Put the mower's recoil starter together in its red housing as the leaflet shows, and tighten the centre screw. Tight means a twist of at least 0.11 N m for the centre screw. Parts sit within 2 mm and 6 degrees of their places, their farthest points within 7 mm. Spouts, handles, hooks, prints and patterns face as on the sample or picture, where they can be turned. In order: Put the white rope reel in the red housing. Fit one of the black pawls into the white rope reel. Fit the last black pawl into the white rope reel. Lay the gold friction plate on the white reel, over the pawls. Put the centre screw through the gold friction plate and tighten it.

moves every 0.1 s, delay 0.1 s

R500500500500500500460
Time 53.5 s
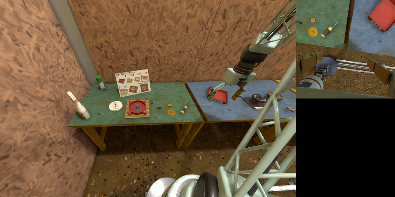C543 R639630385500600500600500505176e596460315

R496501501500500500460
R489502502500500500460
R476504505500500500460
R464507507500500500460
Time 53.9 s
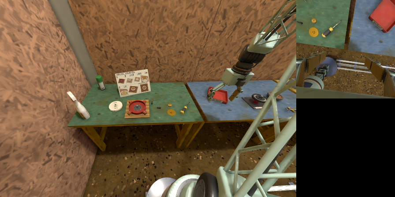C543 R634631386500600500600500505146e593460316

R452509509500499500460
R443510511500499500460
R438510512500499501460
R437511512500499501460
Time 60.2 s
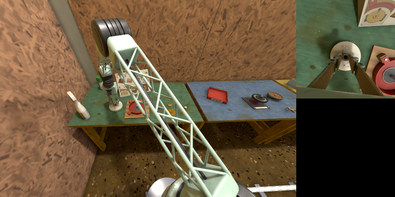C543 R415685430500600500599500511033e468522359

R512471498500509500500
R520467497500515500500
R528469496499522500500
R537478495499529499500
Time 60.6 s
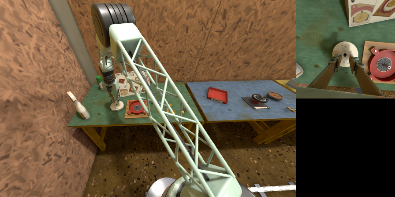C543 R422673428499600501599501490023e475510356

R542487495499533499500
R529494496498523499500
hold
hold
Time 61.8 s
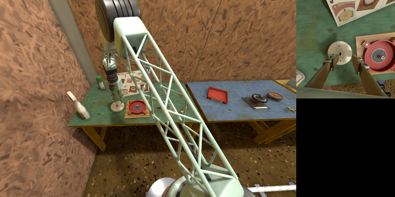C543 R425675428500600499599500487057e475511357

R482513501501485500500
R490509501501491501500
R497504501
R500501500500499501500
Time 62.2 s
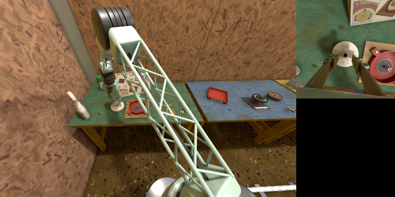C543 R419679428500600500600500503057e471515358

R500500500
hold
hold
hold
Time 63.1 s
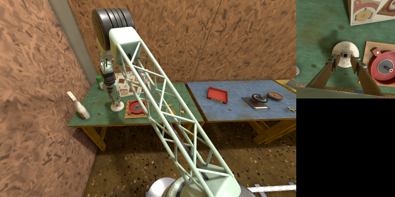C543 R419681428500600500600500502045e470517359

R499512500501502500500
R500511500
R500508500
R500505500
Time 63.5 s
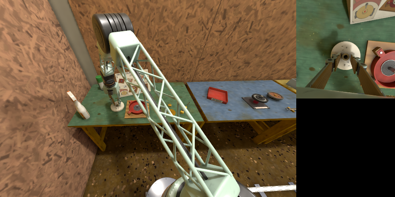C543 R419686428500600500600500499045e469520360

R500503500
hold
R500501500500500500478
hold
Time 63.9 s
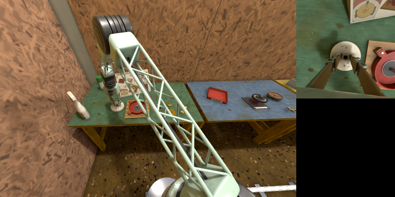C543 R419687428500600500600500500045e469520360

hold
hold
hold
hold
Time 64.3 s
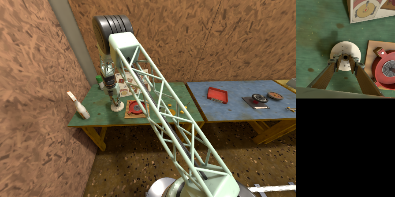C543 R419687428500600500600500500033e469520360

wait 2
R500496500
R501490500500501500500
R505480499500504500500
R510472499500508500500
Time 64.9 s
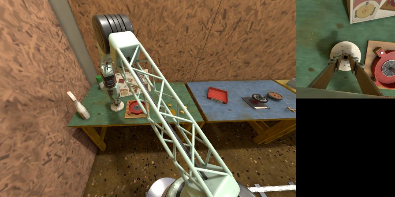C543 R420685428500600501600500498033e470517359

R518468498499514500500
R526470497499520500500
R534477495499527500500
R539485494499531500500
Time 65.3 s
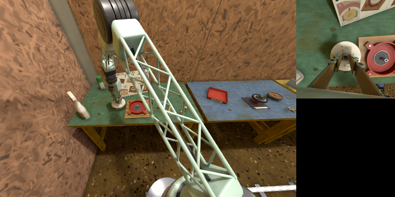C543 R428672427499600501597501475033e479506355

R544493495499535499500
R547498494498537499500
R547499494499537499500
R547500493499537499500
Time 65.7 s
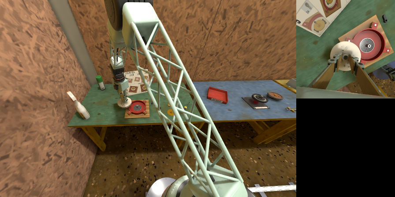C543 R447670425499600501571501430033e490498355

R547501494499537499500
R545502495499536499500
R539504495499531499500
R531505496499524498500
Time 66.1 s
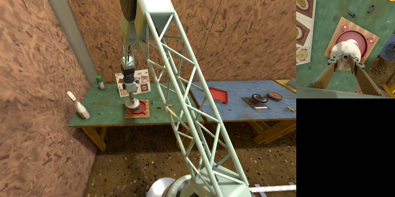C543 R466670422498600501525501403033e500493356

R520506497499516498500
R511506499499509498500
hold
hold
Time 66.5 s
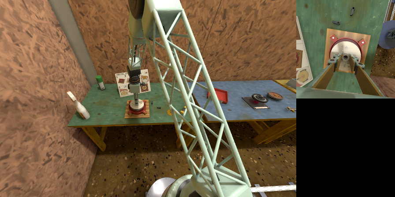C543 R474673421500600500504500400033e503493357

R499499500500500500500
R500500500
hold
hold
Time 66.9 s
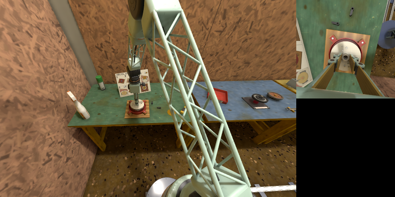C543 R474673421500600500504500400033e503494357

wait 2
R499501500
R499504500
R500507500
R500509500
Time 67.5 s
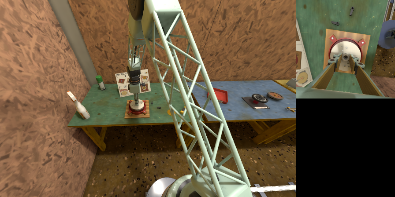C543 R474674421500600500504500400033e502495358

R500510500501501500500
R500512500
R500512499
R500511500
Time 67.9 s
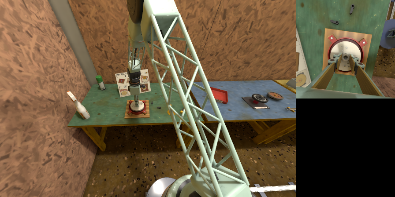C543 R474679421500600500503500400033e501497360

R500509500
R500506500
R500504500
hold
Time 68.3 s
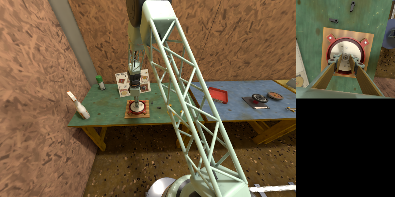C543 R473682421500600500503500400033e500499362

hold
R500501500500500500510
R500501500500500500508
hold
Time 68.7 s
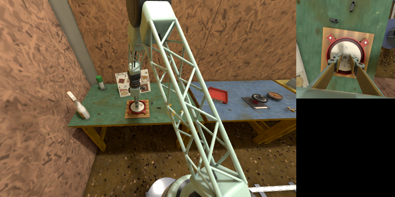C543 R473682421500600500503500400036e500500362

hold
hold
hold
hold
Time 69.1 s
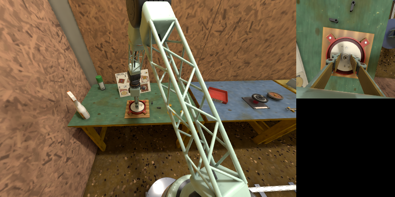C543 R473682421500600500503500400042e500500362

hold
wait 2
R501496500
R502491500
R509486500
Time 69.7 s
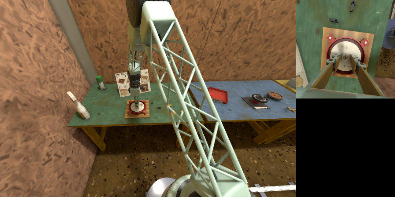C543 R474681421500600500503500400041e501498361

R518484501500501500494
R532485501500503500500
R544489502500504500500
R553495503500504500500
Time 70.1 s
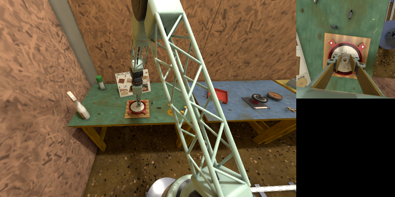C543 R483675422500600501501501400035e510492359

R558499503499504500500
R559501503499505499500
R557502503500505499500
R550506502500504499500
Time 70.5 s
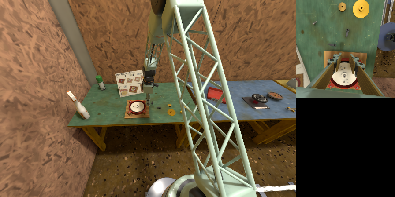C543 R507675423499600500494500400035e525490362

R543511502500503499500
R531516502500502498500
R522517501500502498500
R513515501
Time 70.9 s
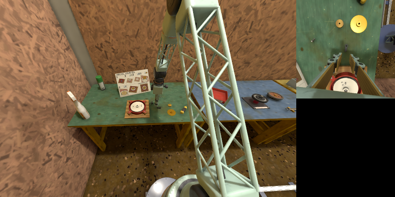C543 R524680424498600500490500400035e534493366

R507510501
R502504500
hold
hold
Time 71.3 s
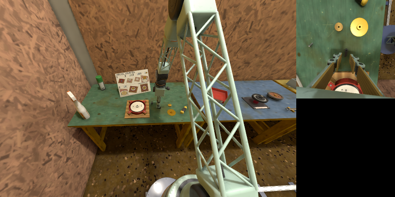C543 R527683424499600500489500401035e535495368

hold
hold
R500503500500500500485
R500506499500499500500
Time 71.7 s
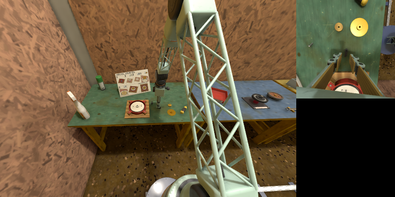C543 R526683424500600500489500401035e535495368

R501511499
R500513499500499500500
R500514500
R500512500
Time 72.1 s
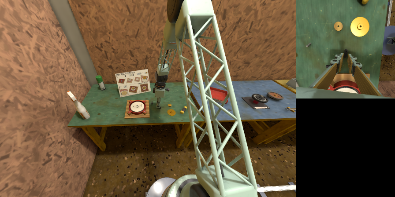C543 R527688423500600500491500400020e534499371

R500508500
R500505500
hold
hold
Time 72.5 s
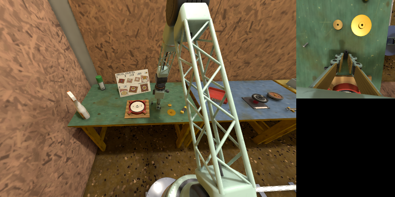C543 R527691424500600500491500400020e534500372

R500500500500499500480
hold
R500501500500500500500
hold
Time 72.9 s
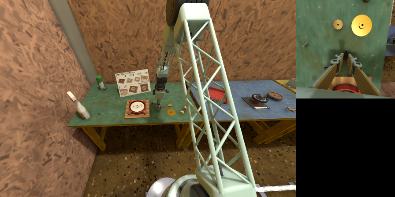C543 R527691424500600500491500400011e534500373

hold
hold
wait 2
R500495500
R498489500500498500500
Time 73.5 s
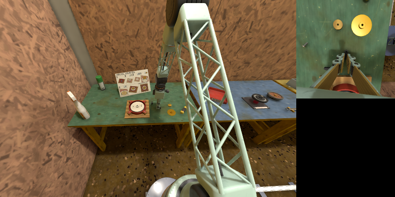C543 R527691423500600500491500400010e534500372

R494480499500495500500
R489473498500490500500
R482469497499483499500
R474471496499476500500
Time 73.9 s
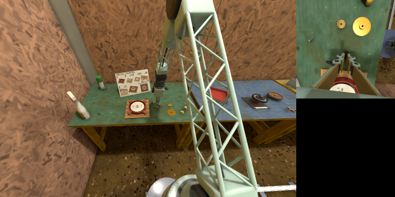C543 R522680423500600501506501400010e532493366

R465481496499470500500
R461489495499465500500
R458496495500462500500
R456498494500461501500
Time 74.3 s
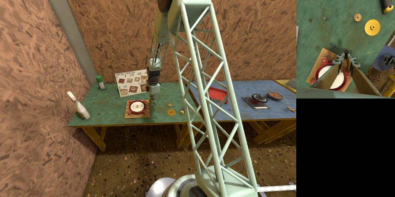C543 R507674421501600500553499415010e522490360

R456500494500461501500
R456500494499461501500
R456500494499460501500
R456500494500460502500
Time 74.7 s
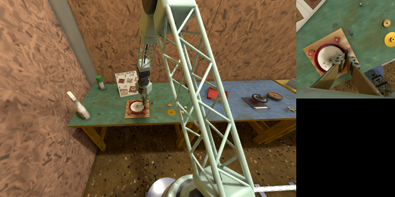C543 R488674418502600500591498459010e510491358

R457501494500461502500
R459503494500462501500
R464504495500467501500
R470506496500473501500
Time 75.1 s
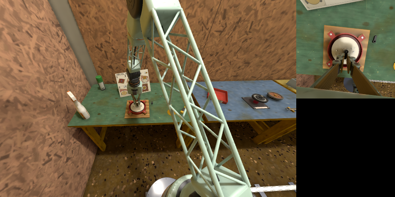C543 R471675416502600500599498512010e499493355

R480506497500482502500
R489506498500490502500
R496503499
R499501500
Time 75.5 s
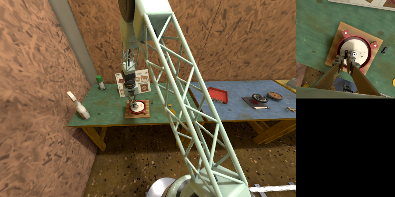C543 R465677415500600500595500530010e495495356

hold
hold
hold
R500501500
R500502501
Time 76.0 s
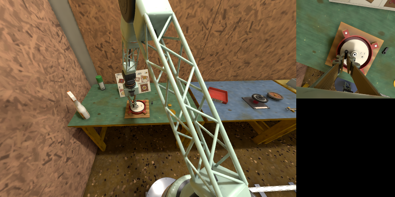C543 R465677415500600500596500529010e496495356

R500505501
R500507501
R500508500
R500508500
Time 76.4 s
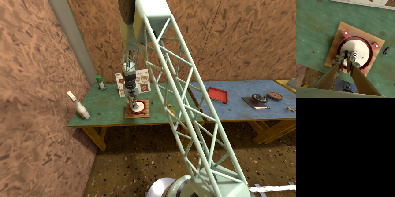C543 R465680415500600500596500529010e495497357

R500506500
R500504500
R500501500
hold
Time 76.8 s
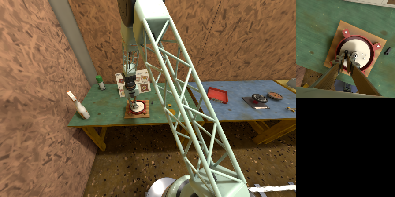C543 R465682415500600500596500529010e495498358

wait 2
R499500500500501500500
hold
R500500499500501500510
R500500500500500500505
